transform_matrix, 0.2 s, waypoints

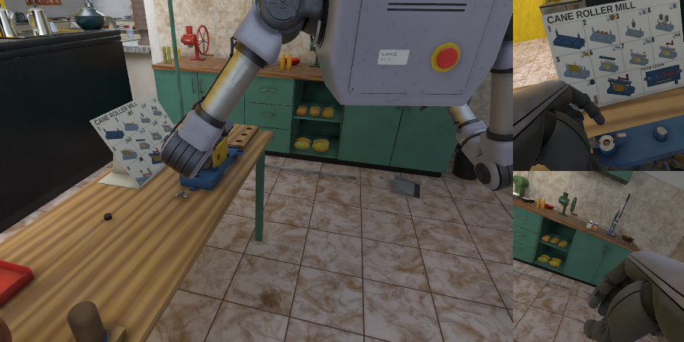R 458 -328 321, 38 15 -92, 87 -41 29, 14, tips 15 32 124, 22 61 125, 5 61 125, -11 40 66, -27 38 60. L 403 508 168, 43 -11 -90, -14 -99 5, 35, tips 15 -12 124, 24 -81 125, 5 -43 74, -11 -40 66, -27 -38 60. Base. Camera -647 264 645, 88 0 -48, 1 -100 1
right matrix: 0.332 0.865 0.375 0.458 0.901 -0.409 0.146 -0.328 0.279 0.289 -0.915 0.321; gripper: 0.014; thumb: 0.015 0.032 0.124; index: 0.022 0.061 0.125; middle: 0.005 0.061 0.125; ring: -0.011 0.040 0.066; little: -0.027 0.038 0.060
left matrix: 0.891 -0.144 0.431 0.403 -0.106 -0.988 -0.111 0.508 0.442 0.053 -0.896 0.168; gripper: 0.035; thumb: 0.015 -0.012 0.124; index: 0.024 -0.081 0.125; middle: 0.005 -0.043 0.074; ring: -0.011 -0.040 0.066; little: -0.027 -0.038 0.060
base: 0.000 0.000 0.000

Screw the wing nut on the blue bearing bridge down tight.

right matrix: 0.332 0.865 0.375 0.458 0.901 -0.409 0.145 -0.328 0.279 0.290 -0.916 0.321; little: -0.027 0.038 0.059
left matrix: 0.878 -0.287 0.382 0.403 -0.267 -0.958 -0.106 0.508 0.396 -0.009 -0.918 0.170; index: 0.023 -0.081 0.125; middle: 0.005 -0.043 0.073; ring: -0.011 -0.040 0.065
